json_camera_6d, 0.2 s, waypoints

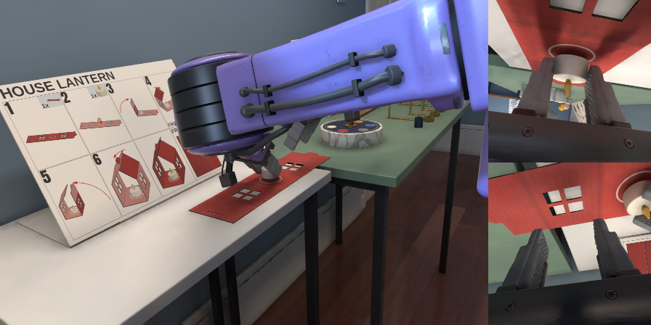R 123 -53 943, -33 75 57, -60 30 -74, 50. L 51 12 895, 48 44 76, -80 -14 59, 36. Base. Camera 337, -7 -94 -32
{"right": {"position": [0.123, -0.053, 0.943], "rotation": [0.728, 0.591, -0.348, -0.599, 0.302, -0.741], "gripper": 0.050}, "left": {"position": [0.051, 0.012, 0.895], "rotation": [-0.368, 0.886, -0.283, -0.797, -0.143, 0.587], "gripper": 0.036}, "base": [0.000, 0.000, 0.000]}

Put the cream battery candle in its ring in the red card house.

{"right": {"position": [0.123, -0.053, 0.943], "rotation": [0.728, 0.591, -0.348, -0.599, 0.301, -0.742], "gripper": 0.050}, "left": {"position": [0.052, 0.019, 0.897], "rotation": [-0.367, 0.886, -0.283, -0.797, -0.143, 0.587], "gripper": 0.017}, "base": [0.000, 0.000, 0.000]}
